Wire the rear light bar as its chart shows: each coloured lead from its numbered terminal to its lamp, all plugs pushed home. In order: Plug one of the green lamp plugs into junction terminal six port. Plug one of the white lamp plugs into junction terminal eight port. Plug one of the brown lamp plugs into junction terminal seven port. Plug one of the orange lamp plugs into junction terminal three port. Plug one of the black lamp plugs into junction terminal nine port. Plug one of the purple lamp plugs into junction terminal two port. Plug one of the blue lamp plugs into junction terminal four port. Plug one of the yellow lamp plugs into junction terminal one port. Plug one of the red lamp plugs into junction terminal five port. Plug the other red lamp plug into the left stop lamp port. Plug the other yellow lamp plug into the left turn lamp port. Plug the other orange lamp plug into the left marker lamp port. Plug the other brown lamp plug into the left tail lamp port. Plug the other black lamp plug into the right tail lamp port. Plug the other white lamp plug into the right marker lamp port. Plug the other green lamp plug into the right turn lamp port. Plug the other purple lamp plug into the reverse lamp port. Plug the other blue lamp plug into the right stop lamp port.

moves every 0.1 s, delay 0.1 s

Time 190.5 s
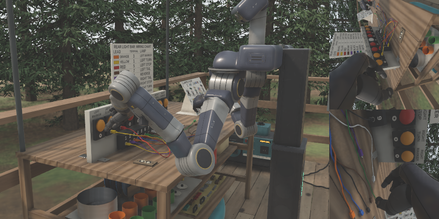C512 R562604738520577560405501531012t515528624i515567625m506543574r490541565l478539559e604604643 L455567505438571533453500412013t515473624i515433626m506456574r490459566l479461559e522584471

R531524545497514502500
R525529541497514502500
R519529536498513501500
R513524527499510501500
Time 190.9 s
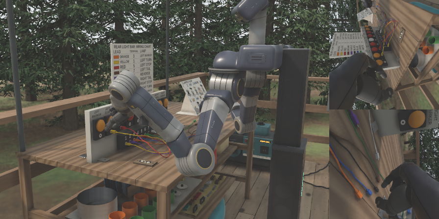C512 R572615753529580552412500548012t516528624i515567625m506543574r490541565l478539559e604600649 L455567506438571533453500412013t515473624i515433626m506456574r490459566l479461559e522584471

R509518519499506501500
R505509509500503500500
R502502502
R500500499
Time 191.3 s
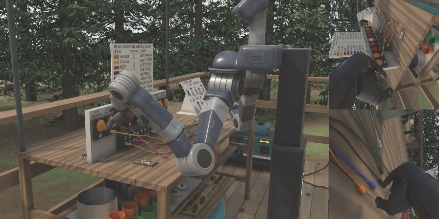C512 R574620759532581549415500553012t516528624i515567625m506543574r490541565l478539559e604599652 L455567506438571533453500412013t515473624i515433626m506456574r490459566l479461559e522584471

hold
hold
hold
R500499499
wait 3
R499510499506501497500
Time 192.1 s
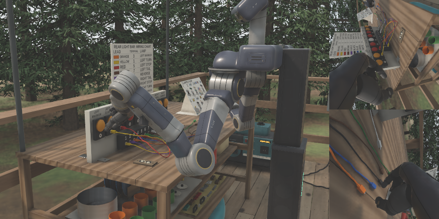C512 R574619758532581550415500553012t516528624i515567625m506543574r490541565l478539559e604599652 L455567505438571533453500412013t515473624i515433626m506456574r490459566l479461559e522584471

R498519499512501493500
R498523498514501492500
R498522498513501492500
R497522498510501494500
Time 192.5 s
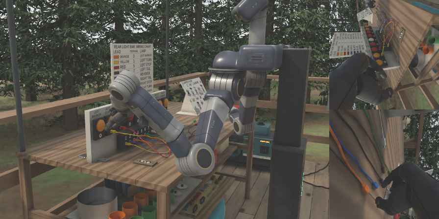C512 R573627759540569561416500555012t515528624i515567625m506543574r490541565l478539559e602604643 L455567505438571533453500412013t515473624i515433626m506456574r490459566l479461559e522584471

R498521499506500497500t500502500i500497500
R500518499t500503500i500496500
R502513500t499500500i500499500
R502507500t500505499i501494498m500500499r500500499l501501499
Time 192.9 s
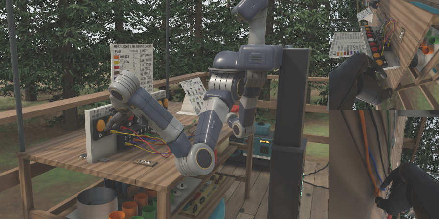C512 R572635758543562566416500555009t516530624i515564625m506543574r490541565l478539559e602605640 L455567505438571533453500412013t515473624i515433626m506456574r490459566l479461559e522584471

Rt500499501i500499500m500500501r500499501l501500500
Rt500504499i500494499m500500499r500500499l501500499
Rt500504499i500495499m500500497r500500497l500500497
hold
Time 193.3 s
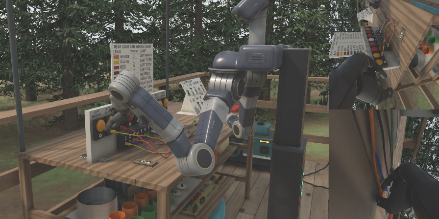C512 R573636758543562566416499555005t515532624i516560625m506543574r490540565l479539559e602605640 L455567505438571533453500412013t515473624i515433626m506456574r490459566l479461559e522584471

Rm500500497r500500497
Rm500500497r500500497l501501498
Rm500500497l501501498
Rm500500497r500501497l500501498
Rm500500497l500501498
hold
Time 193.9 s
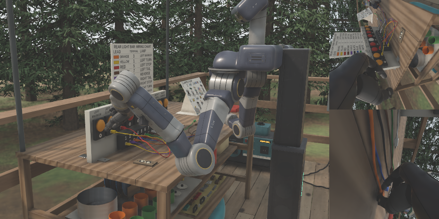C512 R573636758543562566416499555003t515533623i516559624m506544567r490541559l479541553e602605640 L455567505438571533453500412013t515473624i515433626m506456574r490459566l479461559e522584471

Rm500501498r499501499
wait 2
R502500500
hold
R501500500
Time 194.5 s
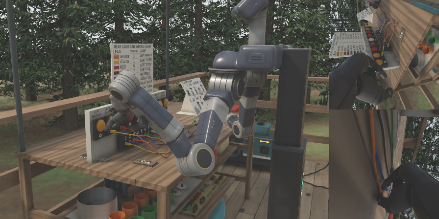C512 R573636759543562566416499555003t515533623i516559624m506545565r490542558l479541553e602605640 L455567505438571533453500412013t515473624i515433626m506456574r490459566l479461559e522584471

hold
R501494500t501506499i501494499
R501484500t501508498i501492498m500500499r500501499l500500499
R499471497500497499500t501509498m500500498r500501498
R496459492501491498500t501509498i501491497l500501499
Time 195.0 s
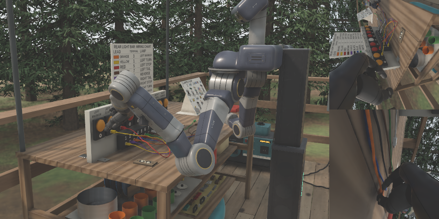C512 R572630758542562567415500553002t515534623i516558624m506545564r490543557l478541552e602605640 L455567506438571533453500412013t515473624i515433626m506456574r490459566l479461559e522584471

R489460480501485497500l500501499e513501495
R478471464501482497500t501512496i502488495m500500499
R470483453501481497500t502515495i503485494
R467489450501480497500t502518494i503483493
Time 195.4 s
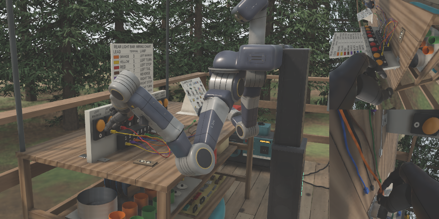C512 R565617747529559575406503534001t515535623i516557624m506545563r490543556l478542551e606607634 L455567505438571533453500412013t515473624i515433626m506456574r490459566l479461559e522584471

R467491449500480497500t502520492i503481492
R467491450500480496500t503522491i504478490
R466492450500480496500t503523490i505477489
R466492450501481497500t503524490i505476489
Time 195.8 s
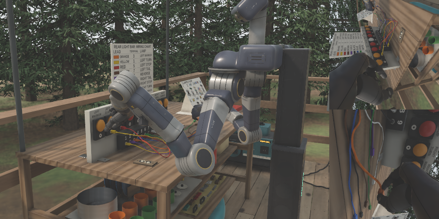C512 R547612723506557582400509501000t515536623i516557624m506545563r490543556l478542551e605609623 L455567505438571533453500412013t515473624i515433626m506456574r490459566l479461559e522584471

R467492450501481497500
R467492450500480497500
R467492451500480497500
R467492452501481497500
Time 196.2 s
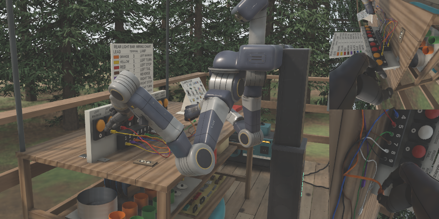C512 R533609704487556582404513475000t515536623i516557624m506545563r490543556l478542551e605610617 L455568505438571533453500412013t515473624i515433626m506456574r490459566l479461559e522584471

R467492451501481497500t503521492i504479491r500501499
R467492452500480497500t502513496i502487495l500500499
R466493452500482497500t502510497i502489496m500501499
R465494453500486498500t502512496i502487495e499499518
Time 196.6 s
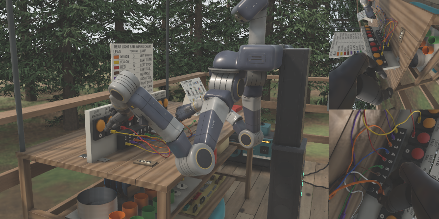C512 R517606682466556576416518449001t515535623i516557624m506545563r490543556l478542551e604610619 L455568505438571533453500412013t515473624i515433626m506456574r490459566l479461559e522584471

R465496453500489498500t502511496i502489496
R465497454500492499500
R463497453500492499500t502510497i502490497
R463497453500492499500t502512496i502489496m500500501
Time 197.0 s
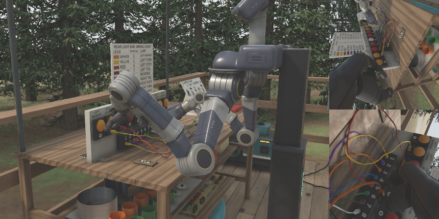C512 R498604659456557569426521436002t515535623i516558625m506546562r490544556l478542550e601608629 L455568505438571533453500412013t515473624i515433626m506456574r490459566l479461559e522584471

R463498453500492499500
R463498453500492500500t502514495i502486494
R463497453500492500500t502517494i502483493
R463497453500492499500t503520493i503481492
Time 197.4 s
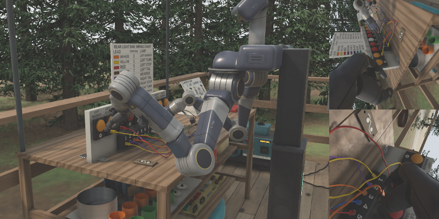C512 R481603638449558564434523428002t515535623i516557624m506546563r490544556l478542550e587603639 L455568505438571533453500412013t515473624i515433626m506456574r490459566l479461559e522584471

R463498453500492499500t503523491i504479491
R463498453500492500500t504525489i505477489
R463498454500492500500
R461498456500492499500
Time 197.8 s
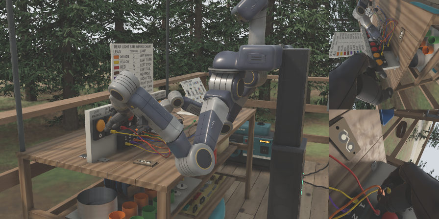C512 R466603619444558559442524422001t515535623i516557624m506546563r490544556l478542550e567595641 L455568505438571533453500412013t515473624i515433626m506456574r490459566l479461559e522584471

R457499464500492499500t504524490i505476489
R452502475500492499500
R454505489499493500500
R462505502499495500500
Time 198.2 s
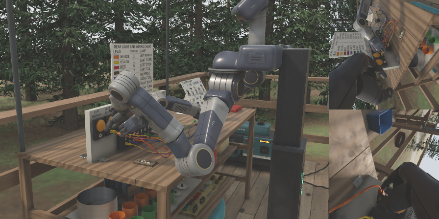C512 R443604605439559553453526416001t515535623i516557625m506546563r490544556l478542550e550584636 L455568505438571533453500412013t515473624i515433626m506456574r490459566l479461559e522584471

R472504509
R481502510500498501500
R489501507
R496500504t504521492i504479491
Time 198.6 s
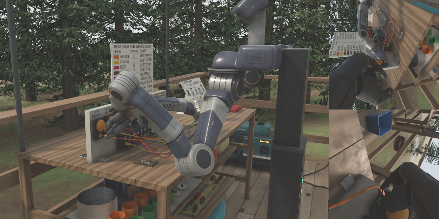C512 R433605607438559551455526415001t515535623i516557625m506546563r490544556l478542550e544578635 L455568505438571533453500412013t515473624i515433626m506456574r490459566l479461559e522584471

Rt503513496i502487495
R502499502t503509497i502490496
hold
hold
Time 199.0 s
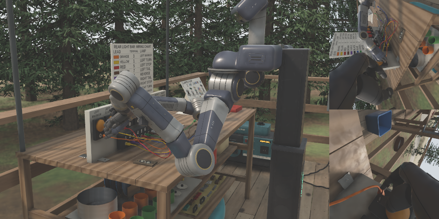C512 R433605608437559551455526414002t515534624i516557625m506546563r490544556l478542550e544578635 L455568505438571533453500412013t515473624i515433626m506456574r490459566l479461559e522584471

Ri501491497
hold
hold
R499501502499500500500
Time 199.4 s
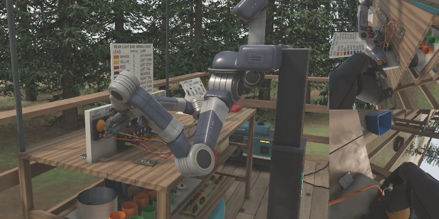C512 R433605608437559551455526414002t516534623i516558625m506546563r490544556l478542550e545578635 L455568505438571533453500412013t515473624i515433626m506456574r490459566l479461559e522584471

R496503504499500499500
R495502504
R495500503
R497498502
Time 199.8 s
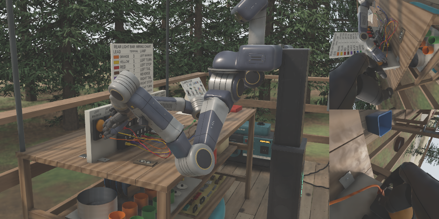C512 R431607609438560550455526414002t516534623i516558625m506546563r490544556l478542550e543577634 L455568505438571533453500412013t515473624i515433626m506456574r490459566l479461559e522584471

R500498501
Rt500512496i502489496
Rt500510497i502490497
Rt500511497
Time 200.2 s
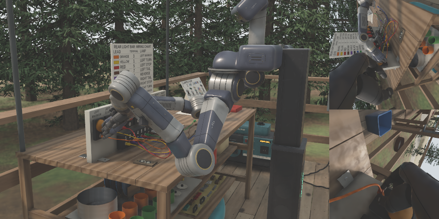C512 R430606609438560550456526414002t516534623i516557625m506546563r490544556l478542550e543576634 L455567505438571533453500412013t515473624i515433626m506456574r490459566l479461559e522584471

R500499501t500514495i502486494l501500501
R500499502t501518494i503483493
R499499503t501521492i503480491
R498499503t502524491i504478490
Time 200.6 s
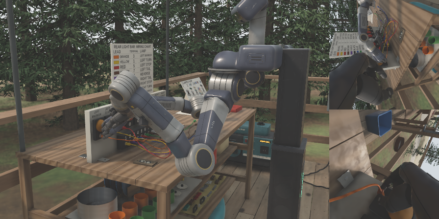C512 R430606610438560550455526414001t516535624i518557625m506546563r490544556l478542551e543576634 L455567505438571533453500412013t515473624i515433626m506456574r490459566l479461559e522584471

R497498503t502526489i502475488
R497498504t503527488i503474487
Rt502527488
R498499504
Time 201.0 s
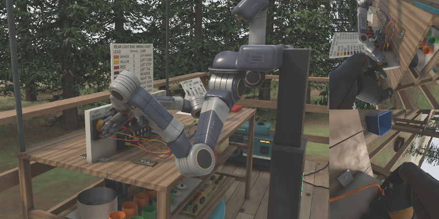C512 R429606610438560550456526414001t516535623i516557625m506546563r490544556l478542551e542575634 L455567505438571533453500412013t515473624i515433626m506456574r490459566l479461559e522584471

hold
hold
R498497504
R497497504
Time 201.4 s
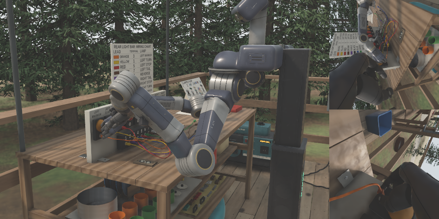C512 R429606610438560550456526414001t516536623i516557624m506546563r490544556l478542551e542575634 L455567505438571533453500412013t515473624i515433626m506456574r490459566l479461559e522584471

R496497505
R495497506
R495497507
R494498508
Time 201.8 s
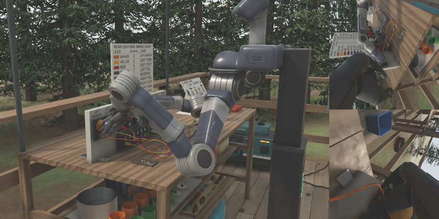C512 R429606610438561550456526414001t517536623i516557624m506546563r490544556l478542551e541575633 L455567505438571533453500412013t515473624i515433626m506456574r490459566l479461559e522584471

R493499509
R493499509
hold
R496498507
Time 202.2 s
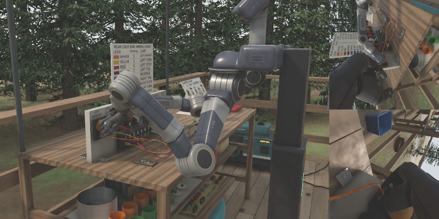C512 R428606611438561550456526414001t517536623i516557624m506546563r490544556l478542551e541574633 L455567505438571533453500412013t515473624i515433626m506456574r490459566l479461559e522584471

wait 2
R499499504t500514495i502486495
R502500501t499500500i500499500
R502500501t500499500i500501500
R502499501t501498500i500503500
